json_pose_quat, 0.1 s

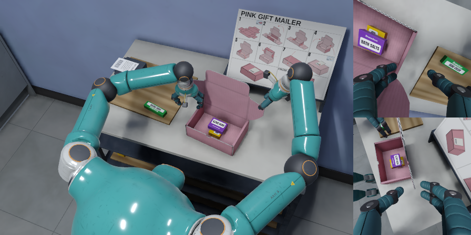R 601 -140 1078, 7 40 -91, 98 -19 -1, 34, tips 0 -26 145, 12 25 147, -12 25 147. L 532 153 976, 16 6 -99, -39 92 -1, 63, tips 0 40 146, 12 -40 147, -12 -39 147. Base. Camera -239 -370 2129, 47 37 -80, 52 -85 -8
{"right": {"position": [0.601, -0.140, 1.078], "rotation": [0.136, -0.754, -0.622, -0.160], "gripper": 0.034, "thumb": [0.000, -0.026, 0.145], "index": [0.012, 0.025, 0.147], "middle": [-0.012, 0.025, 0.147]}, "left": {"position": [0.532, 0.153, 0.976], "rotation": [0.085, -0.198, 0.976, 0.014], "gripper": 0.063, "thumb": [0.000, 0.040, 0.146], "index": [0.012, -0.040, 0.147], "middle": [-0.012, -0.039, 0.147]}, "base": [0.000, 0.000, 0.000]}

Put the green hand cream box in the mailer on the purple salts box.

{"left": {"position": [0.527, 0.208, 0.977], "rotation": [0.084, -0.287, 0.954, 0.026], "gripper": 0.056, "thumb": [0.000, 0.038, 0.146], "index": [0.012, -0.039, 0.147], "middle": [-0.012, -0.038, 0.147]}}
